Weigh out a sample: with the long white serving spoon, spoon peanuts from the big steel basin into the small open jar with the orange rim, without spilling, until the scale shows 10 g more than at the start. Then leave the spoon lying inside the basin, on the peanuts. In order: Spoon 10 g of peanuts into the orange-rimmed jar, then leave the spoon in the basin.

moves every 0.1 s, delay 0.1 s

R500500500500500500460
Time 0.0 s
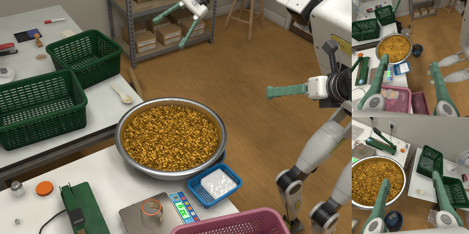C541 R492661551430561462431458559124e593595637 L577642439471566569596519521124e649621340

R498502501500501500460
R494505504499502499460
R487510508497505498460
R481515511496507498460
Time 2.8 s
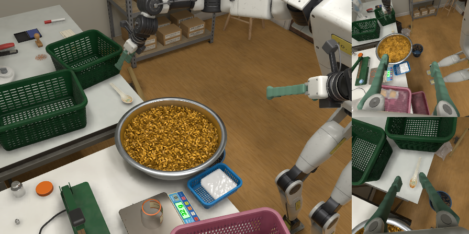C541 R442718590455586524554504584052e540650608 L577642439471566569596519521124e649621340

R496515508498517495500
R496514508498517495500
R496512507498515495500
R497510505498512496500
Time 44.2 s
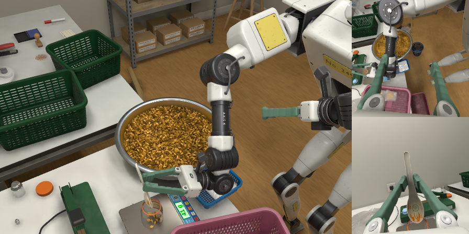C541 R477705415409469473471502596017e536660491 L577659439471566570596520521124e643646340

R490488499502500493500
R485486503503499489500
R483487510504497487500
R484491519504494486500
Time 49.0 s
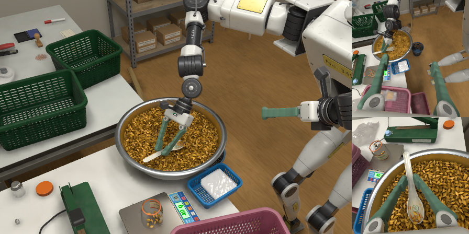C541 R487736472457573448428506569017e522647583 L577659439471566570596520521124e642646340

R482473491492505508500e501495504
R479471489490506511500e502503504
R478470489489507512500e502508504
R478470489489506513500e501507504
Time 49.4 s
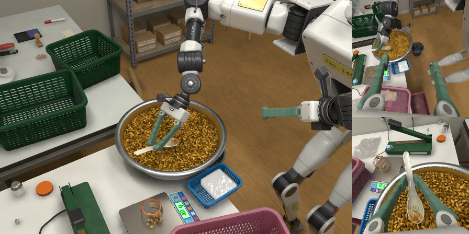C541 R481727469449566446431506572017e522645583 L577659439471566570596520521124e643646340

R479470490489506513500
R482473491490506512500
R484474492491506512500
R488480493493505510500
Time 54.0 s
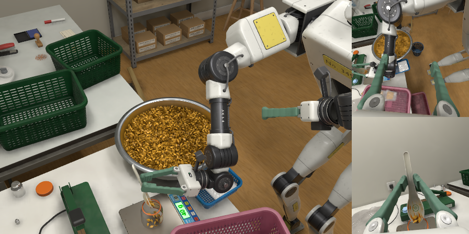C541 R476705414408472473471502596017e535659492 L577659439471566570596520521124e642646340

R503499501499500503500
R498496499500501499500
R493493499501501496500
R488488500502499492500
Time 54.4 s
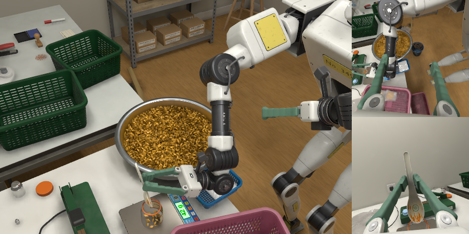C541 R477705415409469473471502596017e536660491 L577659439471566570596520521124e642646340

R484485503503498488500
R483487511504497486500
R484493520504494485500
R487499529505492485500
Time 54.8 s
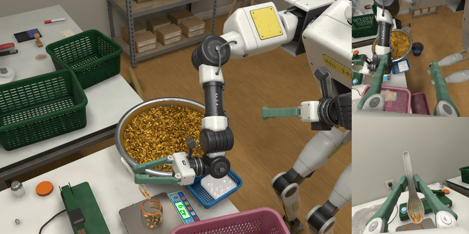C541 R470699418406488469469503595017e529650500 L577659439471566570596520521124e642646340

R489504535505491485500
R492508537506491485500
R493510537507491485500
R493511537507492485500e497460541
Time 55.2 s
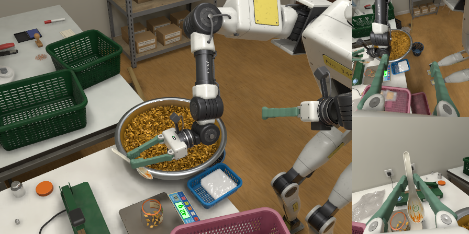C541 R466701433411511456456504590017e522630517 L577659439471566570596520521124e643646340

R494511536507492486500e491481559
R495512536507491486500e491492569
R497512536507489486500e495497568
R500511532508490487500e499501565
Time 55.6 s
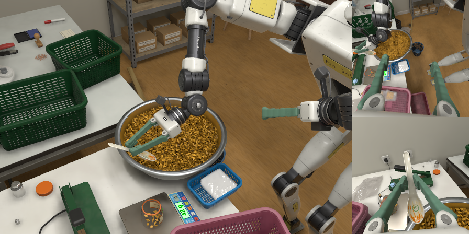C541 R464706449421534448447505584017e520620540 L577659439471566570596520521124e643646340

R501510529507491489500e501508556
R500509522506494492500e502509541
R499505515504496495500e502506525
hold
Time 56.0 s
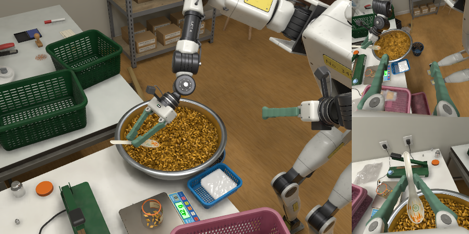C541 R464710460433549444438506578017e520622563 L577659439471566570596520521124e643646340

R500500502501499499500
hold
hold
hold
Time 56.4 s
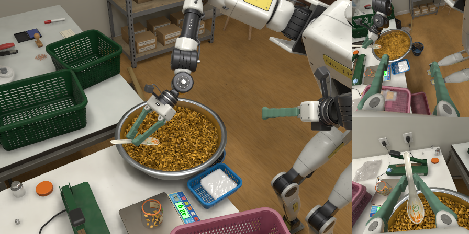C541 R464710461435551444437505577017e521622567 L577659439471566570596520521124e642646340

hold
R499500499
hold
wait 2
R502502504501502499500e500502503
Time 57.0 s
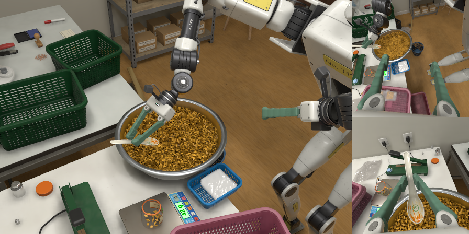C541 R464710461435551444437505578017e521622566 L577659439471566570596520521124e642646340

R505505510502504497500e500504505
R511510518504508494500e500507508
R515513525505511492500e499512509
R518515532506513490500e498514508
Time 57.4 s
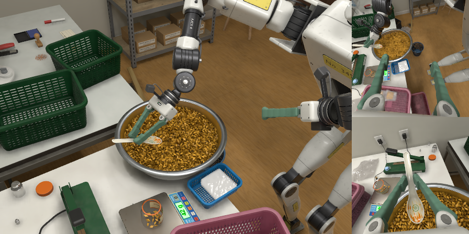C541 R466713465434556449442506581017e521624569 L577659439471566570596520521124e643646340

R520517536507514489500e499516507
R522517538507514488500e499507501
R523518539506515488500e499497494
R525519539505515488500e500493494
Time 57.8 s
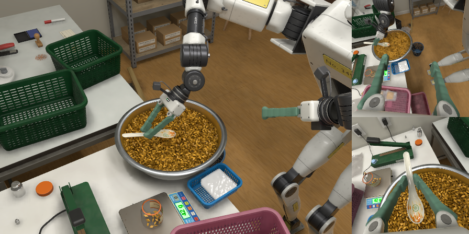C541 R475720480436570467460507591017e520630573 L577659439471566570596520521124e643646340

R525520539505514487500
R522523535505513487500
R519526529504511486500
R513530518503507487500
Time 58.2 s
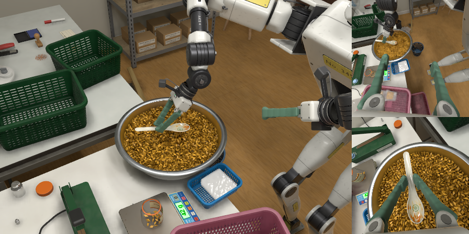C541 R486728496445582483480506598017e521629573 L577659439471566570596520521124e642646340

R508531509502503489500
R504527504502501492500e497509495
R501520501501500495500e497506495
R500511500500500497500
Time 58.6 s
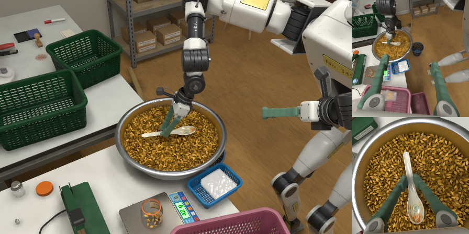C541 R490741501458590490488505599017e520633572 L577659439471566570596520521124e642646340

R501506501
R500502500
hold
hold
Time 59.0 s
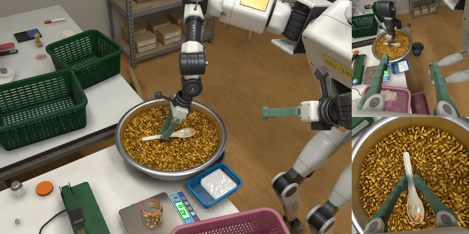C541 R490744501461591490488505599017e519635572 L577659439471566570596520521124e642646340

R500500500500500500524
hold
hold
hold
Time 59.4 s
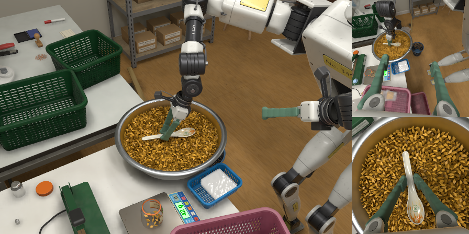C541 R490744501461591490488505599025e519635572 L577659439471566570596520521124e642646340

hold
R500498500
R500494500500500501521
R501487501500500503500
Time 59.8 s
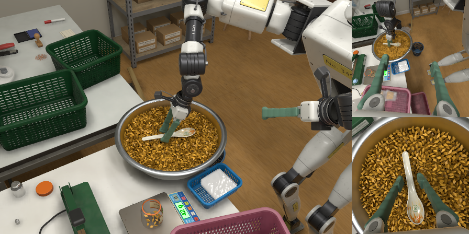C541 R490744501461591490488505599041e519635572 L577659439471566570596520521124e642646340

R502480501499500504500
R504473501499500505500
R507467503499501506500e504480502
R511463504500501507500e505477502
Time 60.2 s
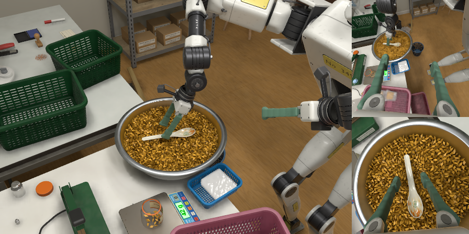C541 R491736502456589489487506599062e521631574 L577659439471566570596520521124e642646340

R514460505500501508500e505478502
R515460507500501508500e505478499
R515462506499501508500e506474495
R512471505500500506500
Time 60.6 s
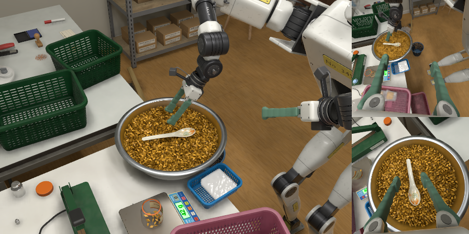C541 R496718504446583488488506599062e523622575 L577659439471566570596520521124e642646340

R508480504501500504500
R504489502
hold
hold
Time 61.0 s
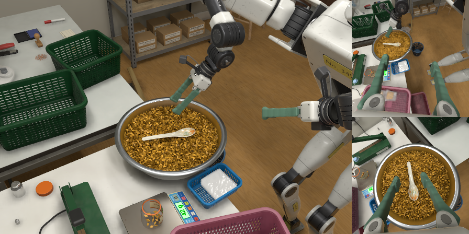C541 R501709506440579488487506599062e525615574 L577659439471566570596520521124e642646340

hold
hold
R501500500
hold
hold
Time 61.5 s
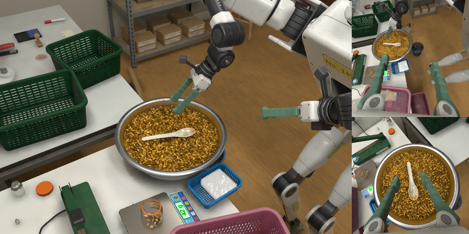C541 R501709506440579488488505599062e525615574 L577659439471566570596520521124e642646340

hold
hold
hold
hold
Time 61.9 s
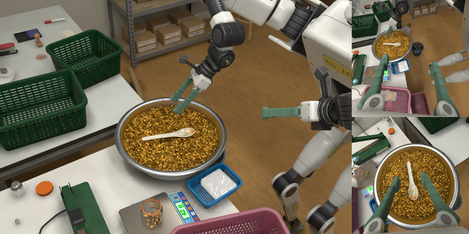C541 R501709506440579488488505599062e525614574 L577659439471566570596520521124e642646340

hold
hold
hold
hold
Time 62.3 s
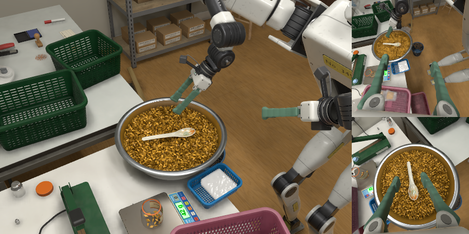C541 R501709506440579488488505599062e525614574 L577659439471566570596520521124e642646340

hold
hold
hold
hold
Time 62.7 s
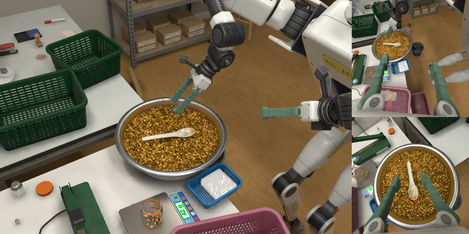C541 R501709506440579488488505599062e525614574 L577659439471566570596520521124e642646340

hold
hold
hold
hold
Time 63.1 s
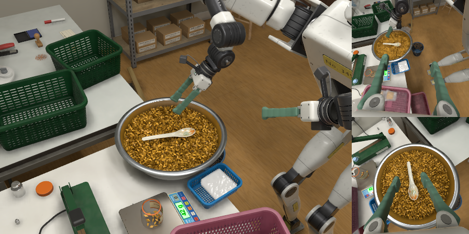C541 R501709506440579488488505599062e525614574 L577659439471566570596520521124e642646340

hold
hold
hold
hold
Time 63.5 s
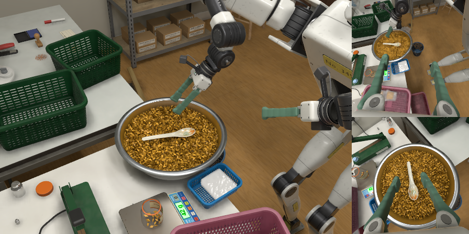C541 R501709506440579488488505599062e525614574 L577659439471566570596520521124e642646340

done
